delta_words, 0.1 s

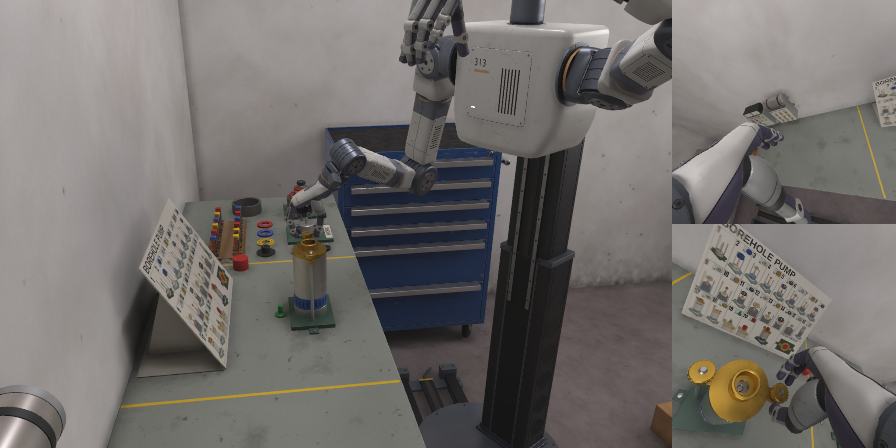R -80 580 1331, 0 100 0, -99 0 14, 34, tips 15 22 124, 24 72 125, 6 71 125, -10 40 62, -21 39 57. L 147 93 870, 0 100 0, 79 0 61, 96, tips 15 12 123, 21 -106 124, 4 -106 125, -13 -107 122, -28 -104 102. Base. Camera 1589, 0 39 92, 100 1 0

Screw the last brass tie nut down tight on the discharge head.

R away 1 ccw 19 open 1t500500500i500500500m500499500r500500502l500500501 L up 1 away 1 tipaway 0 B500500500
